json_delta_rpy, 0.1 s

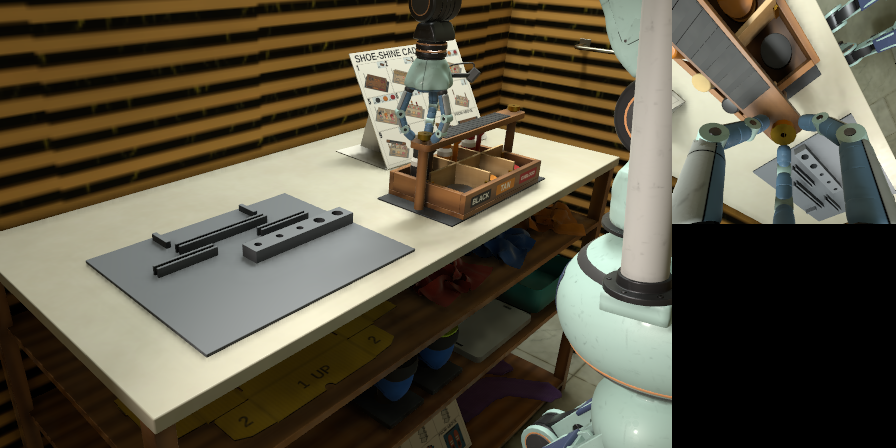R 435 -55 171, -1 1 -100, -38 92 1, 39, tips 0 -27 146, 24 14 146, -24 14 146. Base. Camera -284 920 527, 64 -64 -43, -70 -71 2

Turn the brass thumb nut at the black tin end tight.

{"arm": {"rotation": {"roll": 0.2, "pitch": -0.2, "yaw": 11.9}, "grip": 0.22, "thumb": {"thumb_x": 0.0, "thumb_y": 1.4, "thumb_z": 0.9}, "index": {"index_x": 0.7, "index_y": -0.5, "index_z": 1.4}, "middle": {"middle_x": -0.5, "middle_y": 0.2, "middle_z": 1.4}}}
